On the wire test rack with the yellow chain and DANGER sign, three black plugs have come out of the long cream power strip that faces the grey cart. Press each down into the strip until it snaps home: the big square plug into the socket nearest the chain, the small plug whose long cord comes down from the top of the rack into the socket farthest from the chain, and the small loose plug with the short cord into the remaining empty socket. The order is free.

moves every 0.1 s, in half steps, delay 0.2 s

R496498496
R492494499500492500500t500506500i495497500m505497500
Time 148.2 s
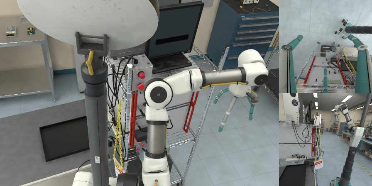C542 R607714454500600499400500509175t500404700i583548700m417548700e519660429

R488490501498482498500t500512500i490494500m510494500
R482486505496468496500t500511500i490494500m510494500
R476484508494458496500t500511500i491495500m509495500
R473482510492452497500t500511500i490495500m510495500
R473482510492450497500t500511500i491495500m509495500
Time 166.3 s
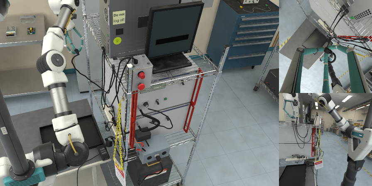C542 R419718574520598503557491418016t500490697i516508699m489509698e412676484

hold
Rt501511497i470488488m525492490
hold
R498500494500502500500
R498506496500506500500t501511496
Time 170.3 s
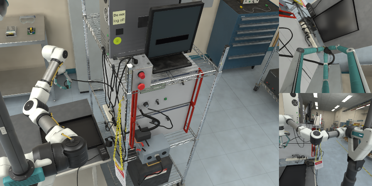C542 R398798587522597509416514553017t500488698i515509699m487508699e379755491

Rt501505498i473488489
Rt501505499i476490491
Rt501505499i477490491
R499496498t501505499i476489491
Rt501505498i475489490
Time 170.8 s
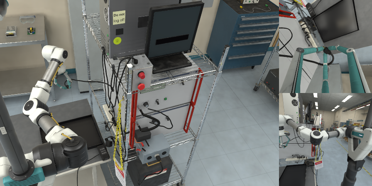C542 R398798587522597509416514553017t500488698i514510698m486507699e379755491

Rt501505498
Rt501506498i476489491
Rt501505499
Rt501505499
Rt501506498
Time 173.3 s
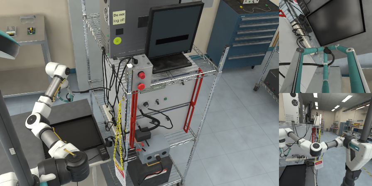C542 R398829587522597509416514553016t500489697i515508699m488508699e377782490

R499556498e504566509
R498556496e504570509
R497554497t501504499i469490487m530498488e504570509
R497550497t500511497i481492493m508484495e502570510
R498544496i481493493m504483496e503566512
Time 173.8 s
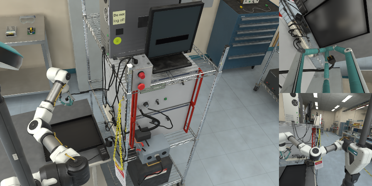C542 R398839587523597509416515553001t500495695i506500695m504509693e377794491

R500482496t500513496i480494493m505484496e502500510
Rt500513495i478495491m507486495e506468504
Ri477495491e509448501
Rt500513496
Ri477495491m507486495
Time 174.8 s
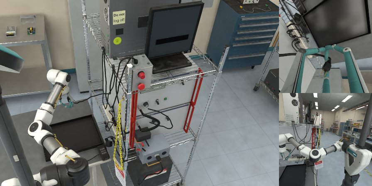C542 R398841587523597509416515553006t500490699i510501699m494506699e377797491

Rm497500500
Rm501501500
Rm503501500
Rm505501500
Rm505501499
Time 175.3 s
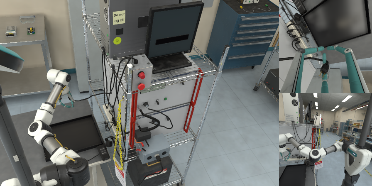C542 R398841587523597509416515553018t500488700i511506700m480506701e377797491

Rm505501499
Rm504502499
hold
Rm502502500
hold
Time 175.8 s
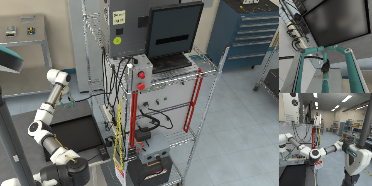C542 R398841587523597509416515553013t500488700i511506700m488506700e377797491

R515506494502500499500
R541518489504500498500e507538497
R563530485506500498500e510558494
R577536483507500497500e511566491
R584538482509500496500m499501500e511564489
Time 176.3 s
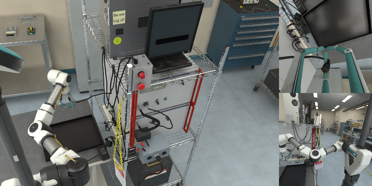C542 R400842587523597509416515553012t500488700i511506700m490507699e377798490

R586538482509500496500e511558489
R587540479509500496500e520566492
R587540481507500497500m499500500e530572494
R587540481507500497500e533570495
R586538482507500497500e530560494
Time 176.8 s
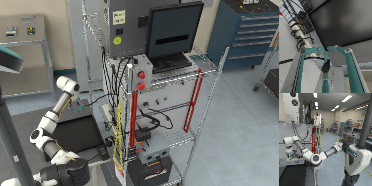C542 R416850584524596514417513554012t500488700i511506700m490507699e378811488

R581536481507500497500e533558495
R575532482507500497500e539562495
R563528485507500497500e540558496
R553524487m499500501
R535516490
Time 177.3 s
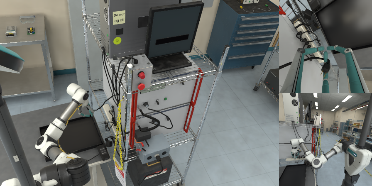C542 R432858581526595519417512554012t500488700i511506700m490507699e384823486

hold
hold
hold
hold
hold
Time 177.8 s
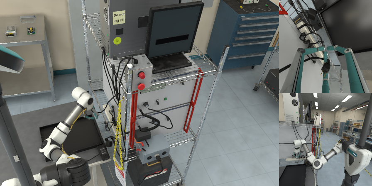C542 R440862580526594521417511555012t500488700i511506700m489506700e387829486

hold
R499496498
R500496500
hold
hold
Rm500500499
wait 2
R498510505
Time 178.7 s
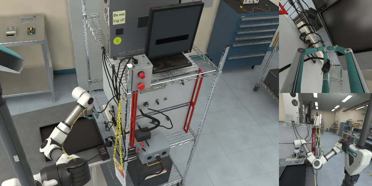C542 R440862580527594521417511555012t500488700i511506700m489506700e388829486

R497524514m499500501
R498534522
R499538524
R499538524
R498532520
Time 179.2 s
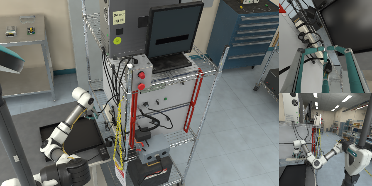C542 R440864582527594521417511555012t500488700i511506700m489506699e389829486

R497522514
hold
Rm500502501
hold
Rm500501500
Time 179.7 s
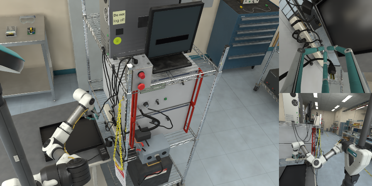C542 R440870586527594521417511555012t500488700i511506700m489505699e391830488

hold
hold
Rm500499500
hold
hold
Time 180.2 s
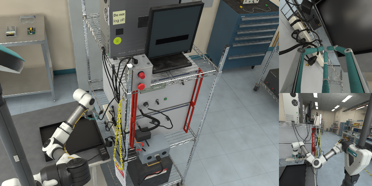C542 R439871587527594521417511555012t500488700i511506700m489507700e391830487

hold
hold
hold
hold
hold
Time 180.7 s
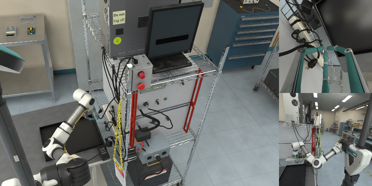C542 R439871587527594521417511555012t500488700i511506700m489506700e391830487

hold
hold
hold
R494496496502498488500t500499500m499501500e510520492
R486494493503496477500t500498500i502501500e514540481
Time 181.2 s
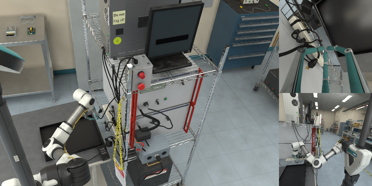C542 R439871587527594521417511555012t500488700i511506700m489506700e391830487

R478494490503494466500t500498500m499501500e517556469
R471494488505492459500t500498500m499501500e520560464
R469494487506490456500t500498500i502501500m498501500e524560464
R469496487505490455500e527556465
R470496486505490455500t500498500i502501500m498501500e523550467
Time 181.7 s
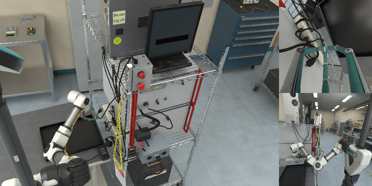C542 R438870586539589523418523553016t500486700i513507700m488507700e392837483

R471496488504490453500t500498500e522544469
R473496487504490453500t500498500i502501500m498501500e518538471
R476494488506490452500t500498500e514534472
R481494491505490455500t500498500i502501500m498501500
R487494495507490454500t500498500
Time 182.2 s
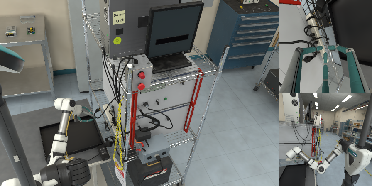C542 R434868585563572529425546549022t500483700i515509700m485509700e396847476

R496494500505490455500t500498500i502501500m498501500
R502494504504490453500t500498500
R507492506504490453500t500498500i502501500m498501500
R509492507506490452500t500498500
R511492506507490454500t500497500i502501500m498501500
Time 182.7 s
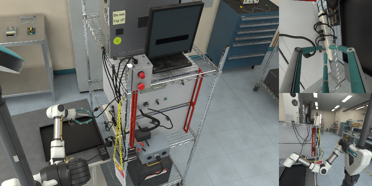C542 R433866585580549536439565546028t500480700i518510700m482510700e399852471

R514490507505490455500t500498500
R514492507504490457500t500497500i502501500m498501500
R514492507505492459500
R513492505504492464500i501501500e538516504
R510494504504494468500
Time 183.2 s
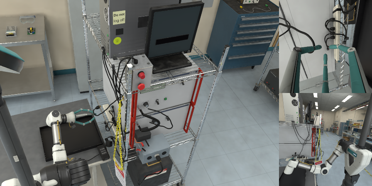C542 R436863587588522543459580544034t500476700i520511700m480511700e404857469

R508494503503494475500
R507494501503496481500
hold
R504496498501498493500t500499500
hold
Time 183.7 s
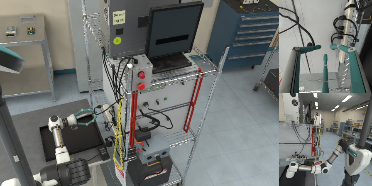C542 R439861589588502547474586545036t500475700i521512700m479512700e410859469

hold
hold
Rm499501499
R493494494t500498500i502501500m498502500
R470480484t500494500i504502500m496503500
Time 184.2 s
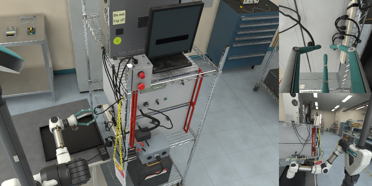C542 R439860589588499547476586545037t500475699i521512700m479512700e411860469

R444466476503504501500t500494500
R443452478506514500500t500495500
R455444486511524500500t500498500
R474444496514530498500
R487448499514530498500
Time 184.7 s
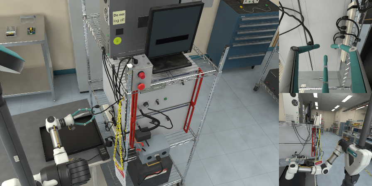C542 R433857587589499546477586546047t500469699i525514700m475515700e407858469

R493458499513526499500t500501500
R496464500511520500500
R497476499t500501500
Rt500501500
Rt500501500
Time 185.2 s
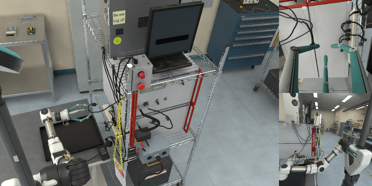C542 R430848585596495529487581557047t500469699i525514700m475515700e400846480

hold
hold
R498496496
hold
hold
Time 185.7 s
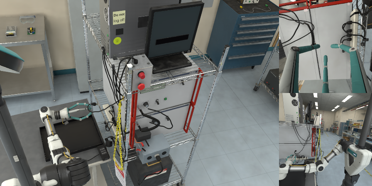C542 R430847585596495526488580558046t500470699i525514700m475515700e400844482

hold
R498496496
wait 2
R500496496
R504496494500502500500 B500500501
R508496494 B500500503
R513496495 B500499505
R517496495500504500500 B499499507
R524496495 B499499508
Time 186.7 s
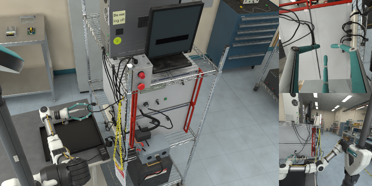C542 R430846585596495526488580558046t500470699i525514700m475515700e399844482

R529496493500506500500 B499499509
R531496492 B499499511
R538498492500506500500 B499499513
R541496491500508500500 B499499514
R545496490502508499500 B499499515
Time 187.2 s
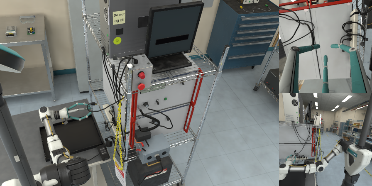C542 R429846585596495527488580558046t500470699i525514700m475515700e399845482

R549496489502508499500 B499499516
R553496488500508500500e530512507 B499498517
R558496490500510500500 B499498519
R563498489500510500500 B499498520
R565498487500512500500 B499498521
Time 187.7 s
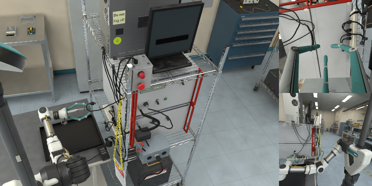C542 R428846585596495528488580558046t500470699i525514700m475515700e399847482

R567496487500512500500 B499498521
R569494486500512500500 B498498522
R571496487500512498500 B498498523
R575496485500512498500 B498498524
R577496486502514500500 B499498524
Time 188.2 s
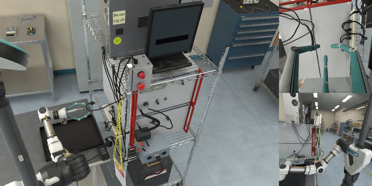C542 R427846586596495528487580558046t500470699i525514700m475515700e399850482

R577496487500514500500 B499498525
R579496486500514500500 B498498525
R581496485500514500500 B498498525
R581496485502512500500 B498498525
R579498485500512500500e541516507 B499497525
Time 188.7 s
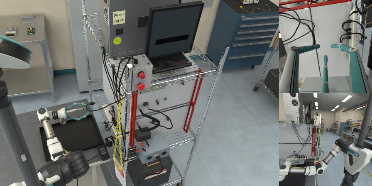C542 R426846586596495528487581558046t500470699i525514700m475515700e399853482

R579498486500514500500 B498497525
R579496486500514500500 B498498525
R579496485500514500500 B498498525
R577494485502514500500 B499498524
R574496486500512500500 B499498523
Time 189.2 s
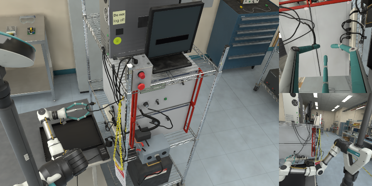C542 R426847586596495528487581558046t500470699i525514700m475515700e400857483

R576496488500512500500 B499498523
R572496487500512500500 B498498522
R568496488500512500500 B498498521
R567498489500512500500 B499498520
R563496490500510500500 B499498520
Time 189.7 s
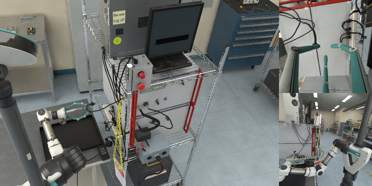C542 R426846586596495529487580558046t500470699i525514700m475515700e400859483

R561496491500510500500 B499498519
R557496489500510500500 B499499517
R553496489502510500500e529506509 B499499515
R547496491502508498500 B499499514
R543496491500508498500 B499499513
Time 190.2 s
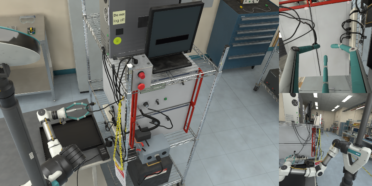C542 R426846586596495529487581558046t500470699i525514700m475515700e399861483

R541496494500506500500 B499499512
R535496493500506500500 B499499511
R531496493 B499499509
R525496494500504500500 B500499507
R521496494 B500499505
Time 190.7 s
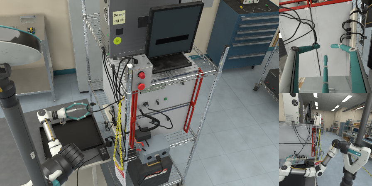C542 R426846586596495528487580558046t500470699i525514700m475515700e400863484

R515496495 B500500504
R511498496500502500500
R507496495
hold
hold
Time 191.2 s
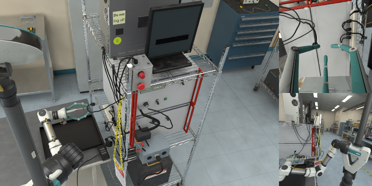C542 R427846586596495528487581558046t500470699i525514700m475515700e401863484

hold
hold
E495500
E475500
E446500
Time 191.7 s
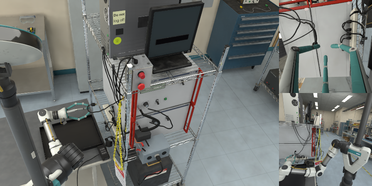C542 R427846586596495528488581558046t500470699i525514700m475515700e401863484

E419500
E410500
E424500
hold
hold
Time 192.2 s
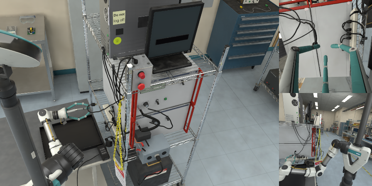C542 R427846586596495528488581558046t500470699i525514700m475515700e401863484

hold
hold
hold
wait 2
R502520499e487496497
R501544502e477496492
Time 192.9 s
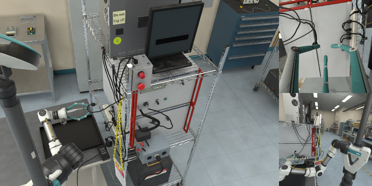C542 R427846586596495528488581558046t500470699i525514700m475515700e401863484

R501562502e478496494
R497570505
R497570505
R493570506501500502500
R483566505498504509500
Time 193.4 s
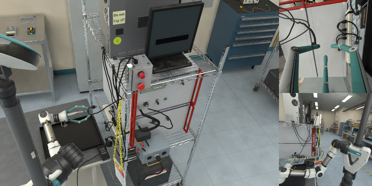C542 R427856587596494528488581558046t500470699i525514700m475515700e398863482

R469558506496508516500
R455546508494510522500
R446534508493512527500
R446524506493512527500e432436541
R452516505494510524500e439438537
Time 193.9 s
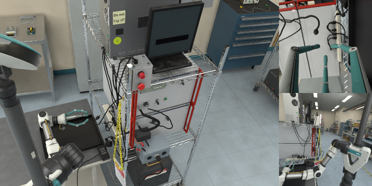C542 R422868588597502524484581557046t500470699i525514700m475515700e393859486

R465510501e455456526
R479504499499504511500e478472518
R491500498499502504500
hold
hold
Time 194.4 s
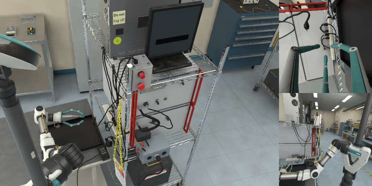C542 R414873589597515519477580555046t500470699i525514700m475515700e383850491

R501496496
hold
hold
hold
hold
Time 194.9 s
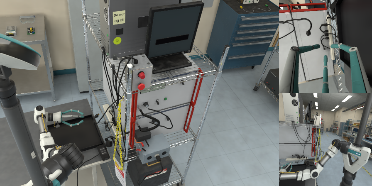C542 R414873589597515518477580555046t500470699i525514700m475515700e383849492

hold
hold
hold
hold
hold
